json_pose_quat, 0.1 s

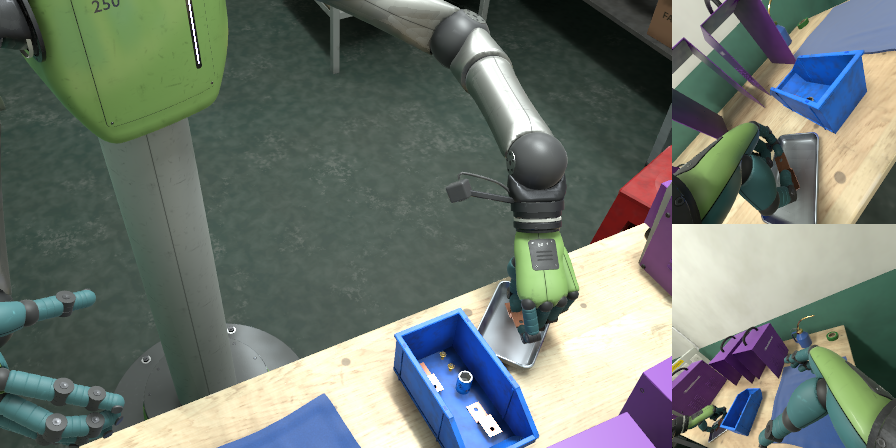R 549 -275 291, 21 89 -41, 97 -25 -4, 96, tips 15 -12 123, 21 106 124, 4 106 125, -13 107 122, -28 104 102. L 648 220 23, 3 -3 -100, -84 54 -4, 11, tips 16 -29 106, 17 -66 107, 6 -45 65, -10 -42 57, -22 -41 52. Camera 945 -321 794, -55 43 -71, 61 79 0
{"right": {"position": [0.549, -0.275, 0.291], "rotation": [0.344, -0.670, -0.507, -0.419], "gripper": 0.096, "thumb": [0.015, -0.012, 0.123], "index": [0.021, 0.106, 0.124], "middle": [0.004, 0.106, 0.125], "ring": [-0.013, 0.107, 0.122], "little": [-0.028, 0.104, 0.102]}, "left": {"position": [0.648, 0.220, 0.023], "rotation": [0.006, -0.477, 0.879, -0.020], "gripper": 0.011, "thumb": [0.016, -0.029, 0.106], "index": [0.017, -0.066, 0.107], "middle": [0.006, -0.045, 0.065], "ring": [-0.010, -0.042, 0.057], "little": [-0.022, -0.041, 0.052]}}

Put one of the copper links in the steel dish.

{"left": {"position": [0.648, 0.223, 0.011], "rotation": [0.007, -0.474, 0.880, -0.021], "gripper": 0.000, "thumb": [0.017, -0.032, 0.104], "index": [0.018, -0.062, 0.106], "little": [-0.021, -0.041, 0.052]}}
